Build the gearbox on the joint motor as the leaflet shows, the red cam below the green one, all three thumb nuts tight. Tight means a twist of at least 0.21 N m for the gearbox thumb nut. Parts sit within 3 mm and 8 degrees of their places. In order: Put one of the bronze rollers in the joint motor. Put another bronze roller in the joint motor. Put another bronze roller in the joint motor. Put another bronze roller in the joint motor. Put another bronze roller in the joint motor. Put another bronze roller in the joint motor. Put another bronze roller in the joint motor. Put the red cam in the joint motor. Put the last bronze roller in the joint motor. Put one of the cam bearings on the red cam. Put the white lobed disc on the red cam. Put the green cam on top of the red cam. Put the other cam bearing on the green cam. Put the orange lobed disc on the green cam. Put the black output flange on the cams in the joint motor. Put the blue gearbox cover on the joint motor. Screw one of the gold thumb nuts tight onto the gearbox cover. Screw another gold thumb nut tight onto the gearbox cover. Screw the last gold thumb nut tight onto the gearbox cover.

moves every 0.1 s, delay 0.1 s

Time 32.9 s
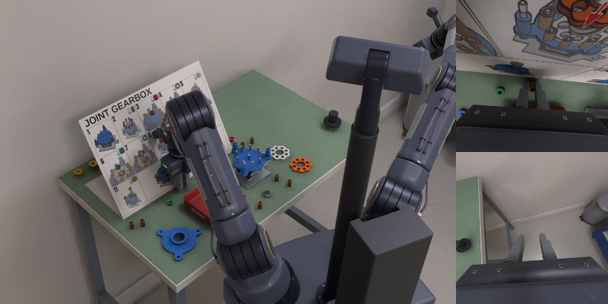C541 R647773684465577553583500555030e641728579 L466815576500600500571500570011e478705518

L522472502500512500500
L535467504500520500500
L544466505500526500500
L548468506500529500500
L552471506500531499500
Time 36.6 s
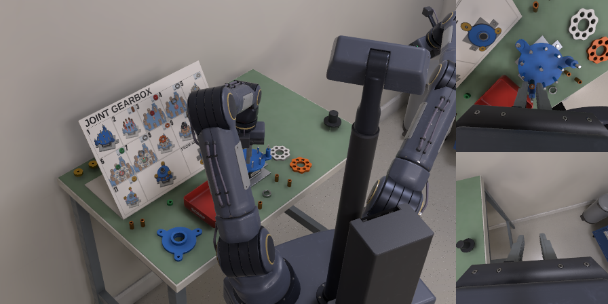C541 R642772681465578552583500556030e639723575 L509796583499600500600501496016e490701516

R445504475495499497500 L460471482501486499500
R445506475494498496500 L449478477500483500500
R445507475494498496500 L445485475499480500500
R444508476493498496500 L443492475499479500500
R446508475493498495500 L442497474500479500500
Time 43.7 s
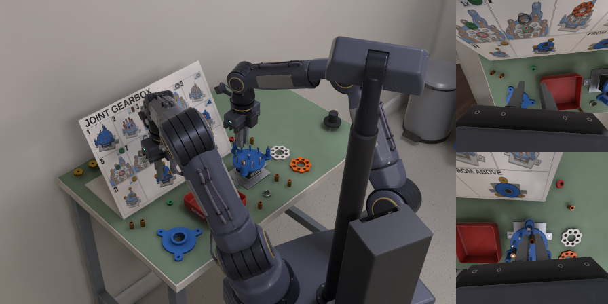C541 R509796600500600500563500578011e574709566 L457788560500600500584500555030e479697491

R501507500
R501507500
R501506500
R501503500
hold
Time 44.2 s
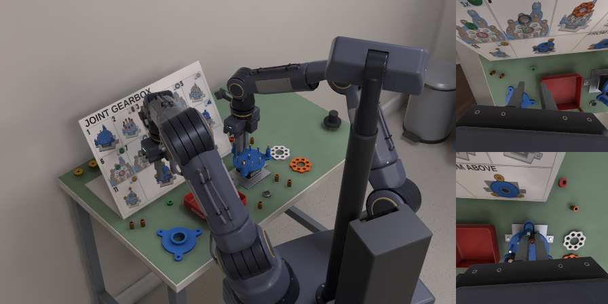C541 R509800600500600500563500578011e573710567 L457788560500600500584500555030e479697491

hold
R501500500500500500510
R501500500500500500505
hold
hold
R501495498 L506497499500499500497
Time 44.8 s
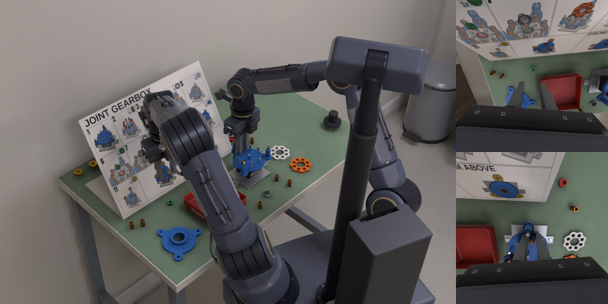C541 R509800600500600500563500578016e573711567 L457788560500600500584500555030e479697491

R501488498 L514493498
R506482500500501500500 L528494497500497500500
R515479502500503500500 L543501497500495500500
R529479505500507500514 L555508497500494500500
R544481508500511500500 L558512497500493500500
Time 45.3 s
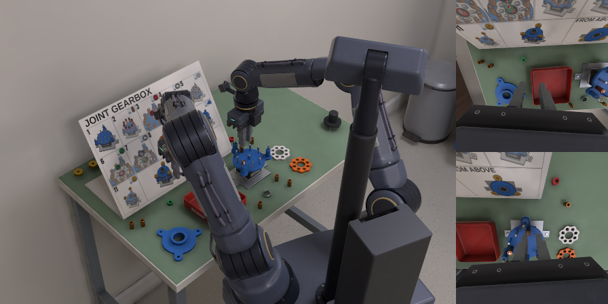C541 R512793601500600500565500576016e576708565 L471787559500600501580499560027e480696489

R554484510500514500500 L558515496500492500500
R558486511500516500500 L558518496500491500500
R559489510500517500500 L558520496500491500500
R558491510500517500500 L556522497500492500500
R558493510500517499500 L552523497500492499500
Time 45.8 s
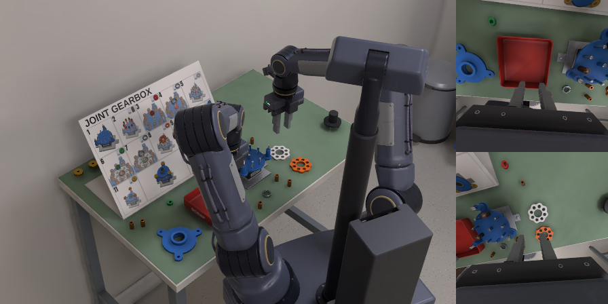C541 R541786607499600500583500555030e595700559 L501797558499600500570500571027e485695493

R557496510500517499500 L546524497500493499500
R555499510500515500500 L537523497500495499500
R551501509500512500500 L524520497
R541505507500509499500 L513514498
R527509504500506499500 L504506499500499500500
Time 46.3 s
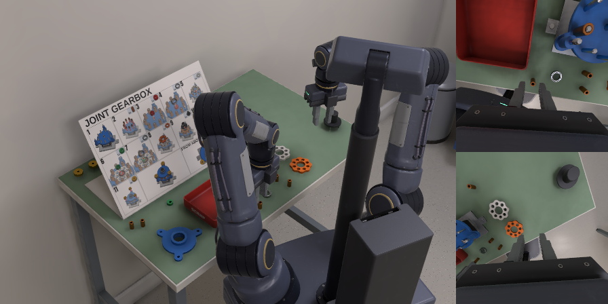C541 R570785613499600500595501531030e610698553 L521809557500600500564500577027e494696506

R515508502
R506504500
L500499499
hold
hold
hold
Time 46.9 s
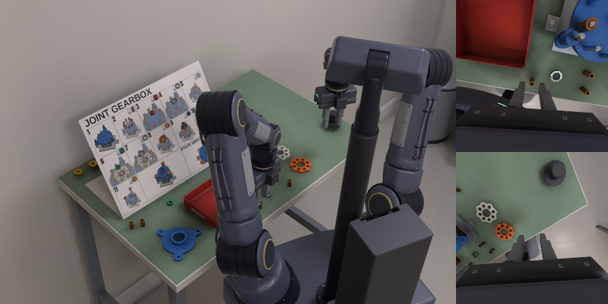C541 R575788614500600500596500527030e612698552 L521810557500600500563500577027e495696508

hold
R499499499 L499499499
hold
R499499498 L499500499
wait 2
L500503499
L500506498
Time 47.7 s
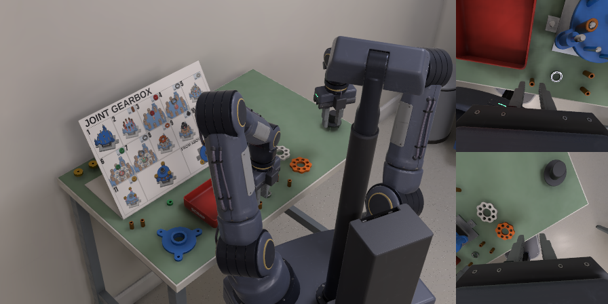C541 R575788614500600500596500527030e612698552 L521810557500600500563500577027e495696508

L500509498
L500510499
L500509499
L499506499
L500504499
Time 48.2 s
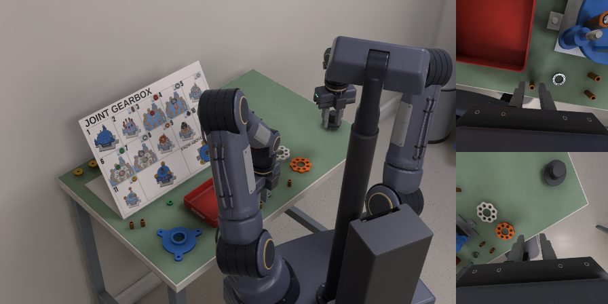C541 R575788614500600500596500527030e612698552 L521814557500600499563501577027e497697511

L500502499501500500473
hold
hold
hold
hold
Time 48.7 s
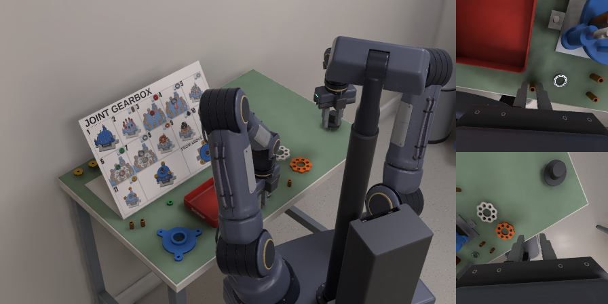C541 R575788614500600500596500527030e612698552 L521816557500600500563500577011e497697512

L500500499
L500498500500501500500
L500489500500505500500
L500478503500511499500
L501470510500523500500
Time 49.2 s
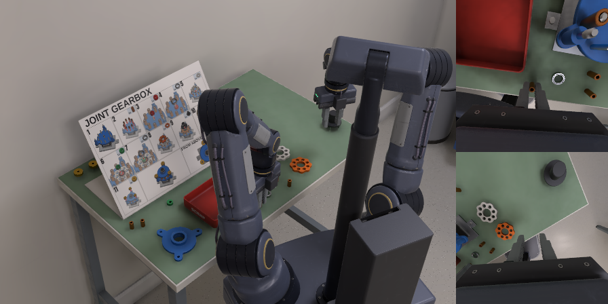C541 R575788614500600500596500527030e612698552 L521813558500600500567500574011e496697511

L501466518500534500500
L502468523500540500500
L502474525500541500500
L502478527500541501500
L502480528500541500500
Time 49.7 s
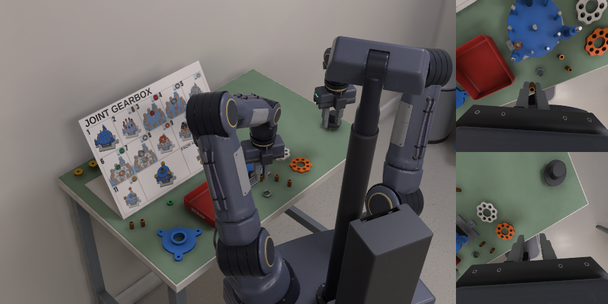C541 R575788614500600500596500527030e612698552 L522797569500600500598500519011e491697509

L503483529500541500500
L503486532500541500500
L503489535501538500500
L503494536501535500500
L502503527500526500500
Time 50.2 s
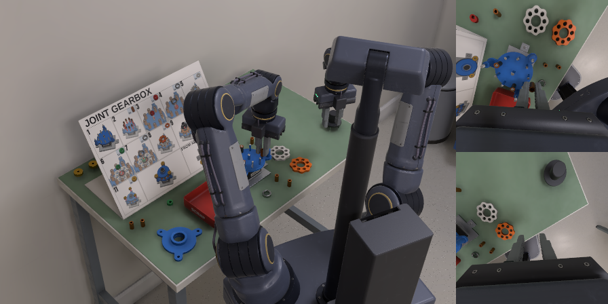C541 R575788614500600500596500527030e612698552 L523789586500600500586500449011e489703520

L501510515500515500500
L500508505501507500500
L500503501
hold
hold
L500501498
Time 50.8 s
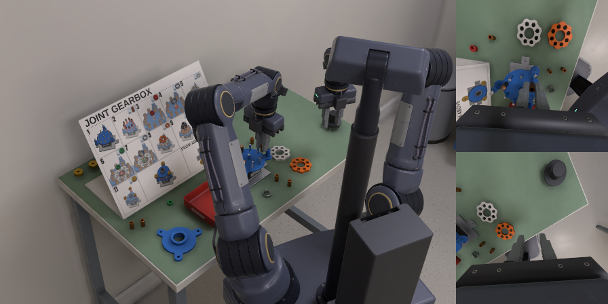C541 R575788614500600500596500527030e612698552 L523793593500600500574500432011e489707527

L500503498
L500504499
L500504499
L500505499
L499507499
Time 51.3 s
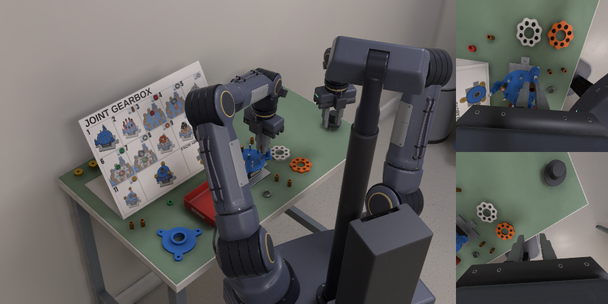C541 R575788614500600500596500527030e612698552 L523794592500600500574500432011e489707528

L500508499
L500507499
L500507499
L500507499
L500505499
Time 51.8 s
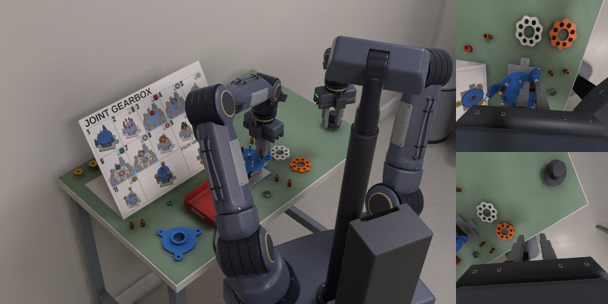C541 R575788614500600500596500527030e612698552 L523798593500600500574500432011e489708529

L500503499
hold
hold
L500500499500500500510
L500500499500500500505
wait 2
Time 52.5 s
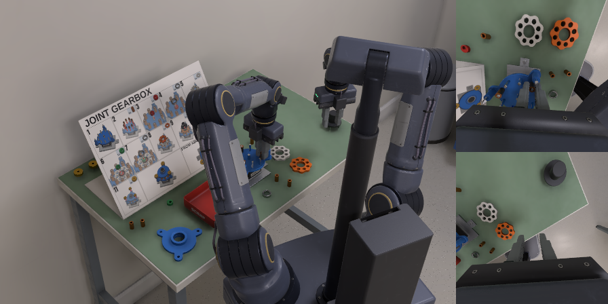C541 R575788614500600500596500527030e612698552 L523800593500600500574500432011e489709530

R498499500500500500497 L500499499
R492495501 L500492498
R483493503500498500500 L498484498
R468497507500495500500 L492476494
R455504510500492500500 L483473489500499500511
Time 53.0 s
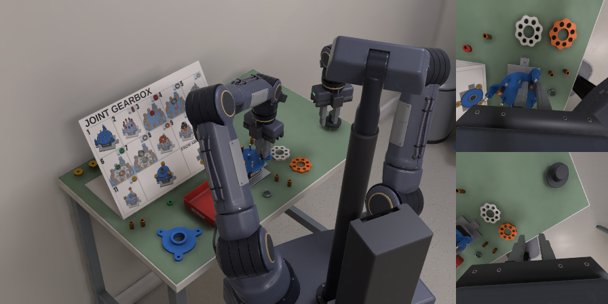C541 R572786615500600500596500528027e611698553 L523797592500600500574500432016e489708529

R448511512500491500500 L469475481500498500500
R447514512501489500500 L457480474500497500500
R447517512501488500500 L451486469500497500500
R448519512501488501500 L451490468500497500500
R449521512500489501500 L450495468500497500500
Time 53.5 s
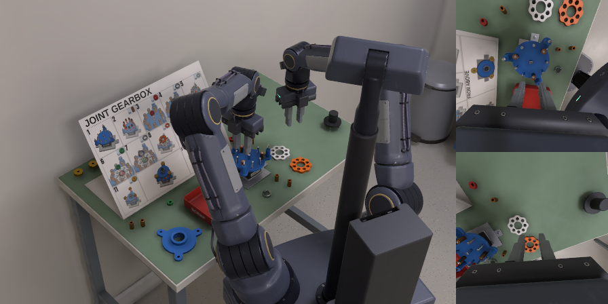C541 R545792621501600500589500545027e593705566 L506786582500600501576500435027e481701512

R451522512500489501500 L450498469499496500500
R455524511501491500500 L449501468499496500500
R461524509501493500500 L449503468500496501500
R474521506501495501500 L451505469500496501500
R485517504501497501500 L451508469500496500500
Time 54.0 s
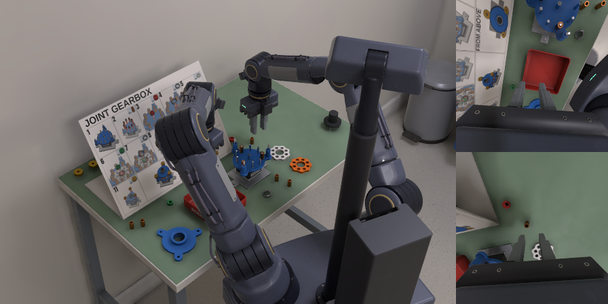C541 R520805627501600500580500560027e574718577 L479786565500600501580500440027e476698491

R495509502 L452511469500496500500
R499502500 L453515470499496501500
L454520471499497501500
L457525473500497500500
L463531476500497500500
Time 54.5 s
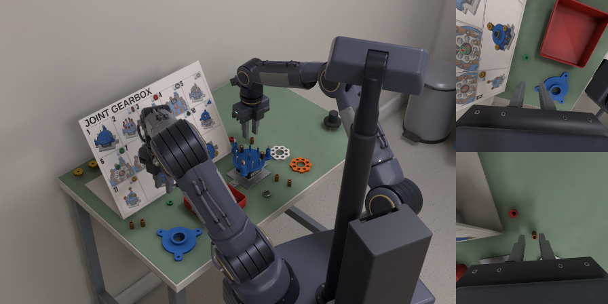C541 R516809628500600500578500562027e571722579 L454793549500600500584500446027e475698482

L473533482500498501500
R501500500 L484530489500499501500
L493523495
L498513498
hold
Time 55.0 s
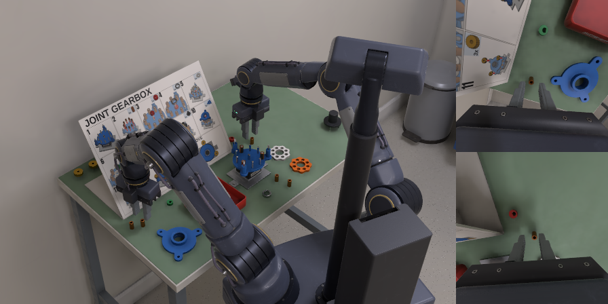C541 R516810628500600500579500562027e571722579 L440809540501600500586500449027e470701487

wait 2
R501499499
hold
R502499499 L502499500
L502498500
R502499500
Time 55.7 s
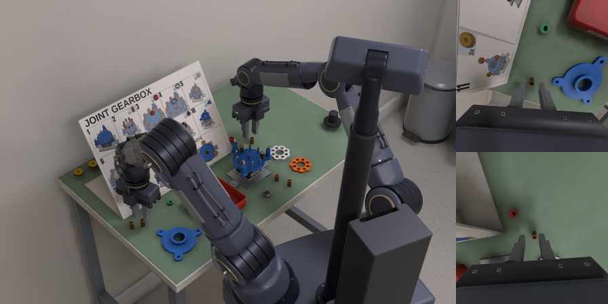C541 R516810628500600500579500562027e571722579 L440810540500600500586500449027e469701487

L501499500
hold
hold
R503503499
R504507499500499500500
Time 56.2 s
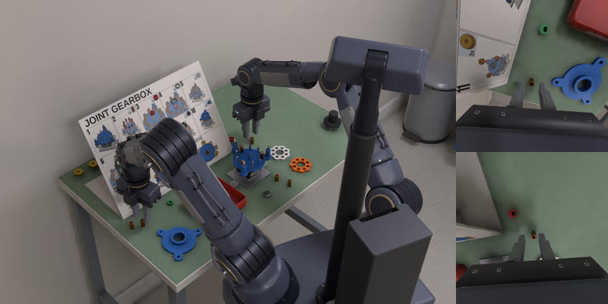C541 R516810628500600500579500562027e571722579 L441810540500600500586500449027e469701487

R504509499
R503509499
R502509499
R501507500
R501504500
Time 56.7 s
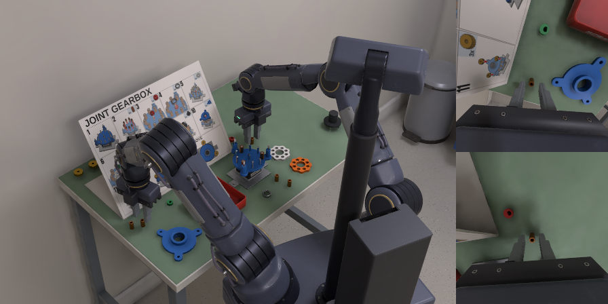C541 R517815628500600500578500563027e571723580 L441810540500600500586500449027e469701487

R501502500500500500473
hold
R501500499
hold
hold
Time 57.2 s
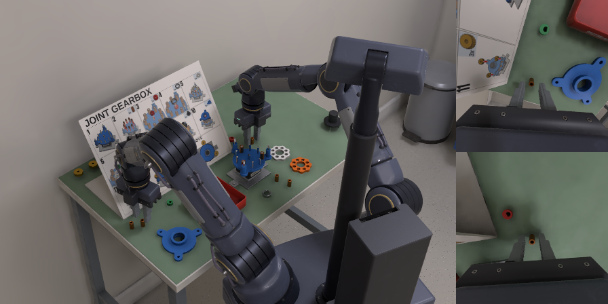C541 R517816628500600500578500563020e570724580 L441810540500600500586500449027e469701487

hold
R501498499
R501490495
R502481489
R503469478
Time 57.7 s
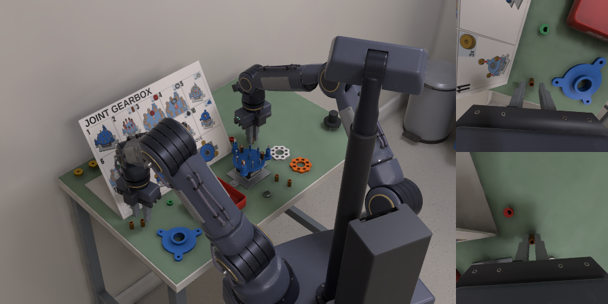C541 R518813626500600500578500563011e571723579 L441810540500600500586500449027e469701487

R504463467500499500500
R505459459499498500500
R505461456499498500500
R505468458499498500500
R504478464
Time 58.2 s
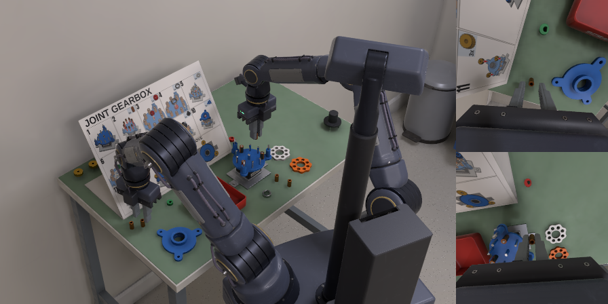C541 R520794608500600500576500564011e579708567 L441810540500600500586500449027e469701487

R503493476500499500500
R502504486
R502506494
R501502498
hold
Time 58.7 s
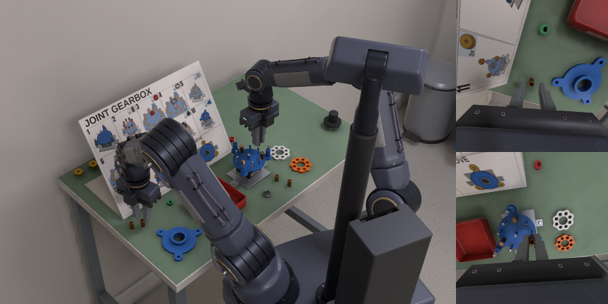C541 R521792599500600500576500565011e583703561 L441810540500600500586500449027e469701487

hold
R501502499 L501502500
R501504499 L500506500
R502504499 L500509499
R502504499 L500510499
R501505500 L501508499
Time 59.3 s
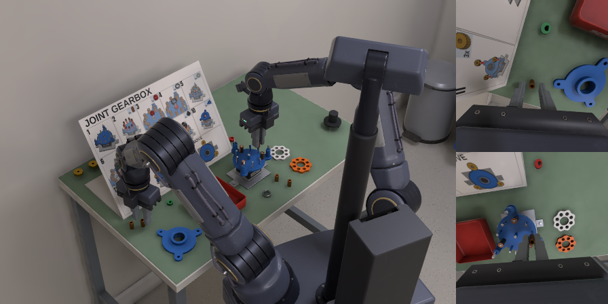C541 R521794598500600500576500565011e583704562 L440813540500600500586500449027e468702489

R501507500 L501506500
R501508499 L501504500
R501508499500500500500 L501502499
R501507499 L501500499
R501507499
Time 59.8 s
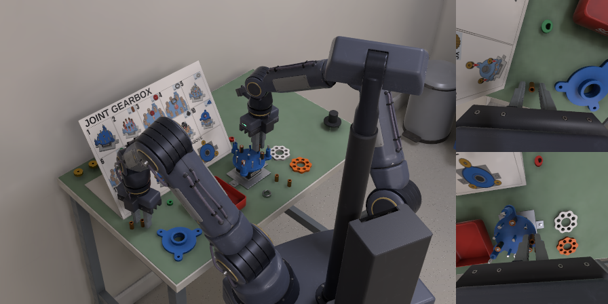C541 R521798598500600500576500565011e582705563 L440816540500600500586500449027e467702490

R501505499
R501503499
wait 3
R501500499500500500510 L501499500500500500473
R501500499500500500505
hold
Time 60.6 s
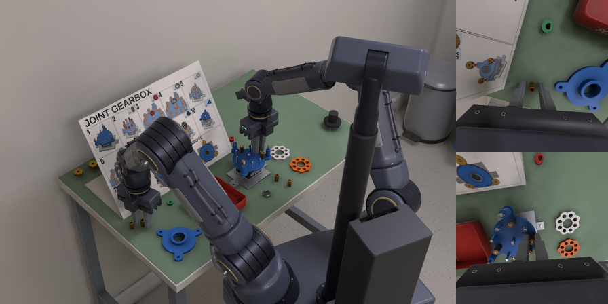C541 R521800598500600500576500565011e581705563 L440816540500600500586500449027e467702490

hold
hold
R501499500
R501495500 L502495501
R501487500 L506487503500499500500
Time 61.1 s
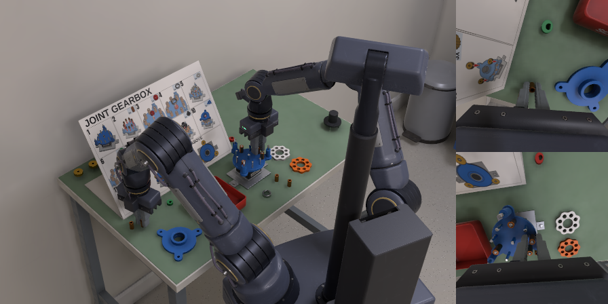C541 R521800598500600500576500565016e581705563 L440816541500600500586500449011e467703490

R504478498 L515480510
R510471495500501500500 L527476520500499500500
R522471489500502500514 L536476528500498500500
R537475482500504500500 L541478532500497500500
R550482476500505500500 L544479534500497500500
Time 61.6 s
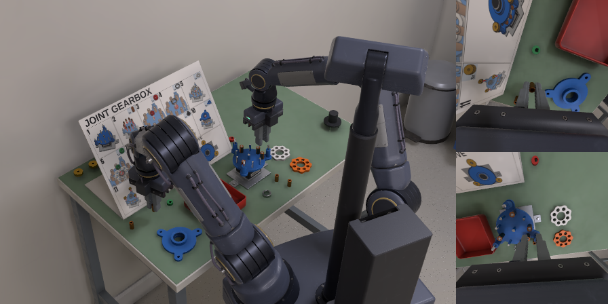C541 R525789596500600500577500564016e587701559 L450806549500600500587500451011e471700489

R557489472500505500500 L545480535500497500500
R557498471499504500500 L544482534500497500500
R553503473499504500500 L544484535500497500500
R546507477500504499500 L545485536500497500500
R534509483 L545486535501497500500
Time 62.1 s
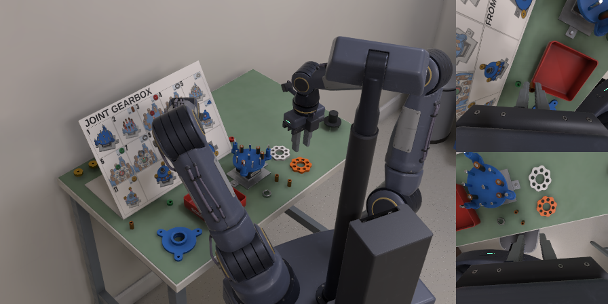C541 R552785583499600500582501558030e613695544 L473796568500600500590500456011e474700499

R519507490 L543487534501497500500
R509503495 L545488535
L542492533500498499500
L537496530
L530501524501499500500
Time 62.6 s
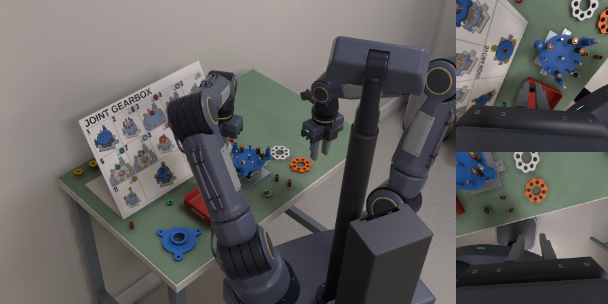C541 R562788579500600500583500556030e620695538 L496790587500600500592500460011e481703515

L519507514501499500500
L510508506
L503504501
hold
hold
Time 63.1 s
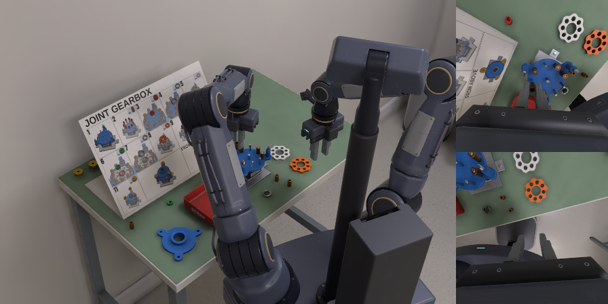C541 R562788579500600500583500556030e620695539 L505792595500600500592500462011e485706524

hold
hold
R499500499 L499500499
hold
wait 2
L500501499
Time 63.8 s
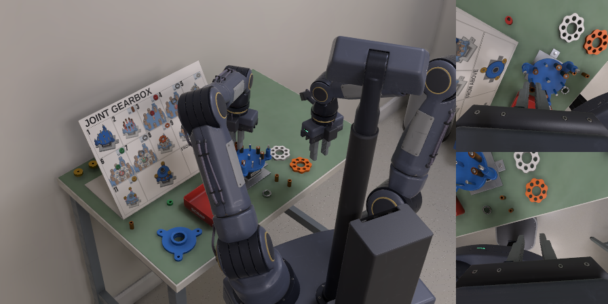C541 R562788579500600500583500556030e620695539 L505793595500600500592500461011e485706524

L500503499
L500504499
L500504499
L500505499
L500506499
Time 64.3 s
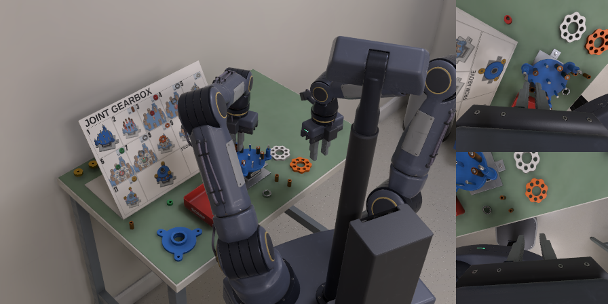C541 R562788579500600500583500556030e620695539 L505795595500600500592500461011e485706524

L500507499
L500508499
L500508499
L500507499
L500505499
